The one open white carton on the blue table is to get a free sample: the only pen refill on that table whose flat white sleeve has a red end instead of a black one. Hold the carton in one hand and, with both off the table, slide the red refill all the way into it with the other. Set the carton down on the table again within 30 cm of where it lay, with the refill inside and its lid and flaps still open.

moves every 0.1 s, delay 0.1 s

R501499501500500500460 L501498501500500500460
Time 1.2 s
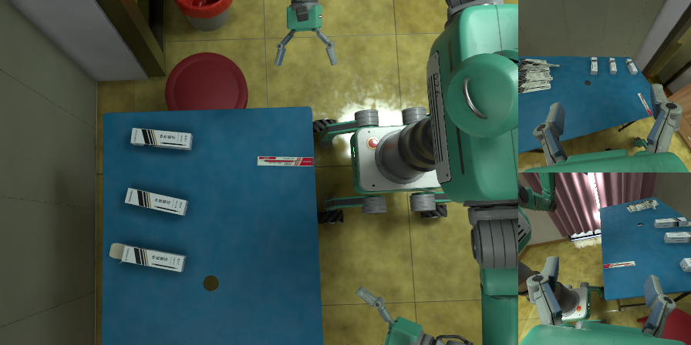C583 R528777350505542409407536511116e574712455 L547755208415544531514462591116e643793164

R500500500500501500460 L498500502499500500460
R499502497501503500460 L493503503499500500460e502491497
R498507492502506500460 L483508504498500499463e504479493
R496511488503510501460 L473513505497501498500e501466489
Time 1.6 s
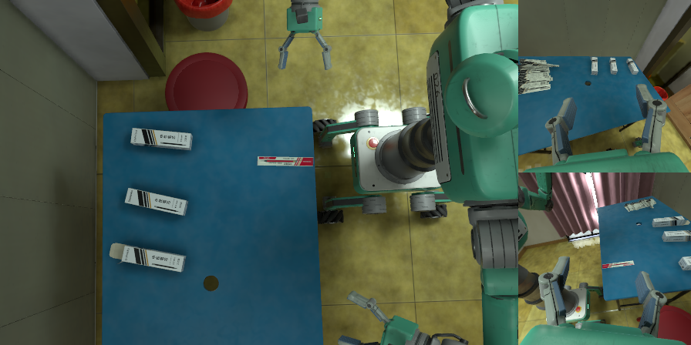C583 R527778348501543410408535516075e573712454 L543757208416545530513463592074e644789162

R494515484504513501466 L464517507496501497500e492460486
R493518481505515500500 L458521508495501497500e479458487
R492520479506516500500 L455523509495501497500e473456488
R493520477506517501500 L455524510495501497500
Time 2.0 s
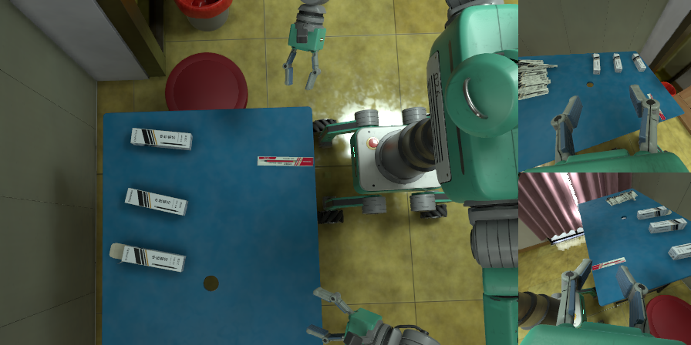C583 R523787340481550415414533538041e566716451 L525767211419551529514469594074e637770157

R494521475506517501500 L455524511495501497500
R495522474506517501500 L456525512494501497500
R495522473505517501500 L457526513494501497500
R496521472505517501500 L457526514495501497500
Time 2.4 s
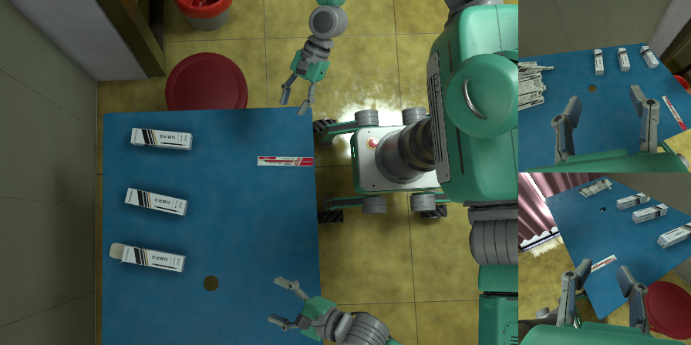C583 R521797328461557428426527562041e551729442 L505779216423558526514476596074e618748156

R500520473505517501500e465517453 L456525513495501497500
R506520475505517501500 L456525512494501497500
R512519479505517501500 L456524512494501497500
R518517483506516501500 L456523512495501497500
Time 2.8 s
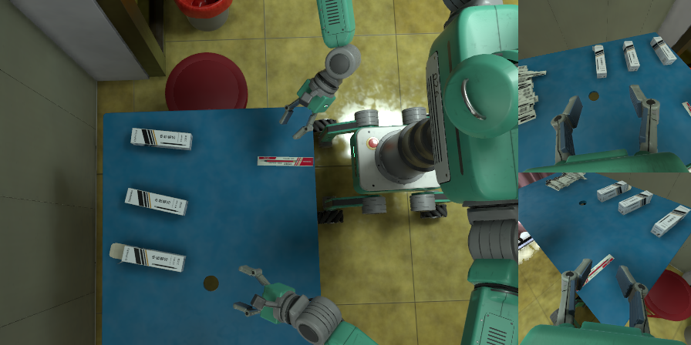C583 R522807316444562445444521580041e537736421 L485791221426564522515483597074e594734165

R521517486506516501500 L456523512495501497500
R521516487505517501500 L456523512494501497500
R519517488506517501500 L455524512494501497500
R517517488506517501500 L454523511495501497500
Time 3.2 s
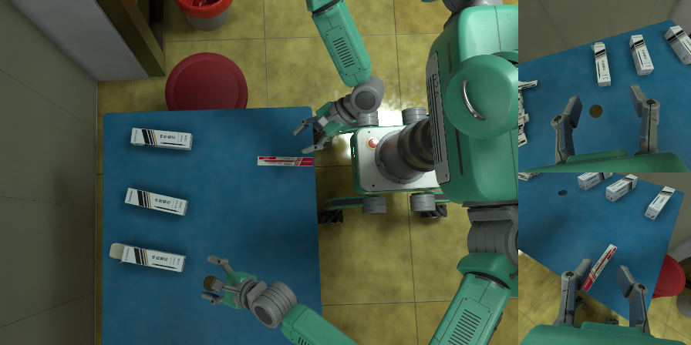C583 R531815310433566466466513593041e531742395 L465802226431570519516490598074e572731180

R514516487506517501500 L455523511495501497500
R512516488506516501500 L455522511494501497500
R511514489505515500500 L458521510494500497500
R510513490504514500500 L463519510495500498500
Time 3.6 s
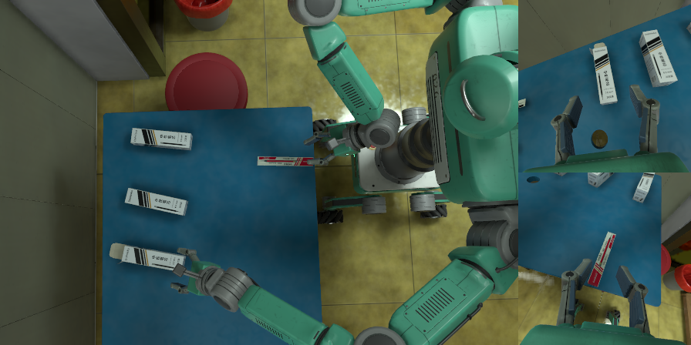C583 R536822304427567490490504599041e531751373 L445814230435575514518497598074e554739197

R508509493504510501500 L473513508497501499500
R506505496503506501500 L483507505498500499500
R503502498501503500500 L491502503
hold
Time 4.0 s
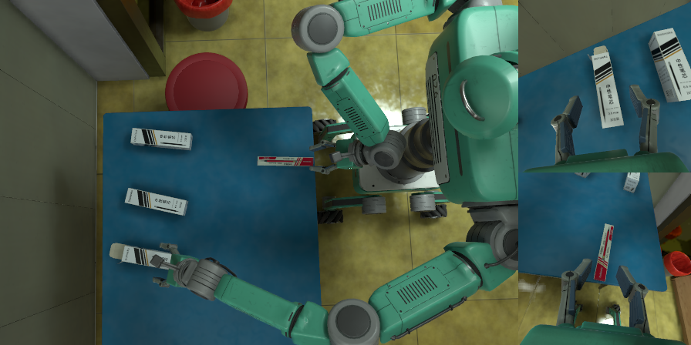C583 R538826302426567501501500600041e533756364 L436819232437577512518500598074e548747205

hold
hold
hold
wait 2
R502498502 L502496501
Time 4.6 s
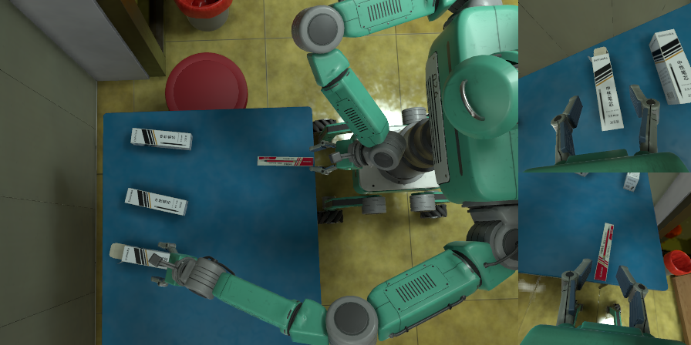C583 R538826302426567501501500600041e533756364 L436819232437577512518500598074e548747206

L503496502
hold
R501498501 L502498501
hold
hold
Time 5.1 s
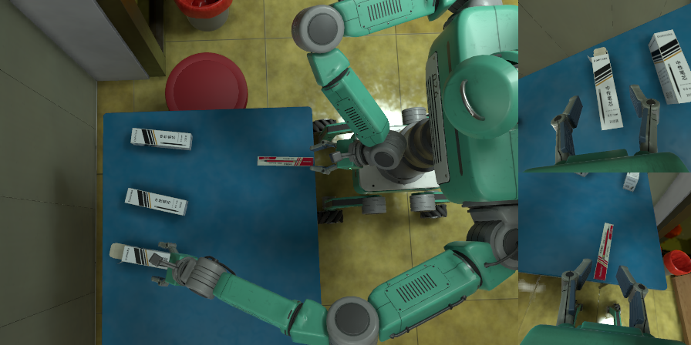C583 R539825302426567501501500600041e533755364 L436818233437577512518500598074e548747205

R500501501 L500501501
R500504501 L498505502
R499510501500501500500 L495513503
R499515501 L491520503
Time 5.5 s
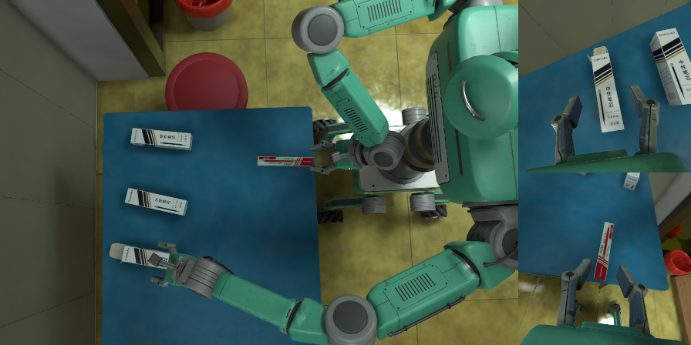C583 R538829302426567501502500600041e533757364 L434823233437577512518500598074e547750207

R498517500 L489524503
R499517500 L489522503
R499514501 L492518502
R500510501 L495514502
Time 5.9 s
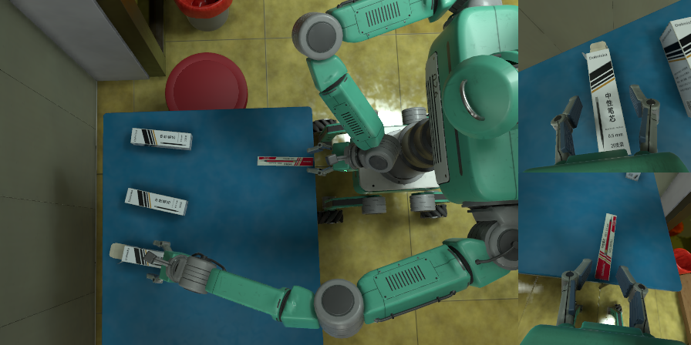C583 R537836302426567501502500600041e534762363 L429832233437577512518500598074e543762215

R501506501 L497509502499500501500
R501503501 L499504502
R500501501 L500500502
hold
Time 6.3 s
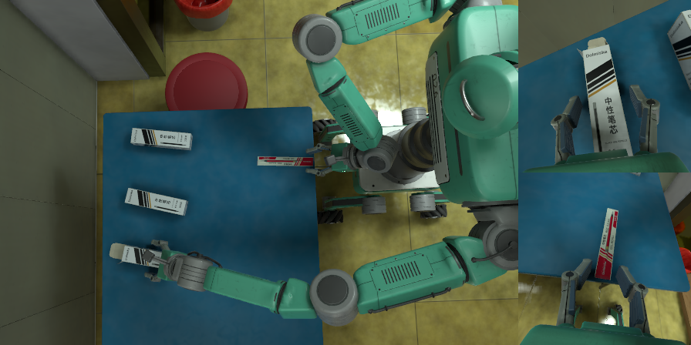C583 R537838302426567501502500600041e534763363 L428836234437576511518500598074e542766218

hold
R500500501500500500479 L503498501500500500465
hold
hold
hold
